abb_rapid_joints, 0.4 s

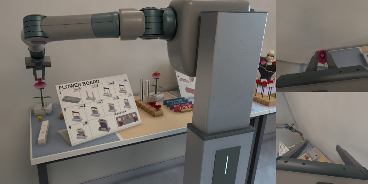R joints 45 34 -15 117 -104 72 7, 658 -128 485, 51 79 -35, 76 -60 -25, 128. L joints 81 78 -99 78 -94 34 9, 675 702 229, 62 6 -78, 9 -100 0, 30. Torso joints 805. Base. Camera -806 600 585, 90 -32 -31, -33 -94 1
T_ROB_R: MoveAbsJ [44.5,33.8,-15.2,116.9,-103.8,72.5,7.3], vmax, fine, tool0;
T_ROB_R: g_MoveTo 128.0;
T_ROB_L: MoveAbsJ [80.8,77.8,-98.9,77.8,-94.2,33.5,9.2], vmax, fine, tool0;
T_ROB_L: g_MoveTo 30.4;
Set_torso [804.8];
Set_base [0.0,0.0,0.0];

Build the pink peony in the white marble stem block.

T_ROB_L: MoveAbsJ [79.2,77.5,-99.3,77.6,-94.7,31.5,9.9], vmax, fine, tool0;
T_ROB_L: g_MoveTo 28.6;
Set_base [0.0,-0.2,0.0];
